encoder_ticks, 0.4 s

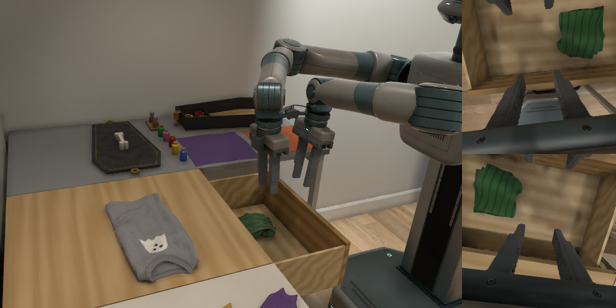R joints 99 9 -102 69 -73 86 56, 677 -3 842, -9 -1 -100, -5 100 0, 46. L joints 103 15 -102 105 -86 79 -88, 562 -9 843, 11 0 -99, 5 -100 0, 46. Torso joints 555. Base. Camera 1217 924 1423, -38 -83 -42, -92 39 6
3180,2145,886,2833,1213,3030,2680,46,3225,2218,889,3238,1072,2945,1043,46,555,0,0,2048

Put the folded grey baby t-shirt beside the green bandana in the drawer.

3178,2143,886,2826,1213,3031,2676,46,3223,2217,888,3234,1072,2945,1040,46,555,17,0,2048
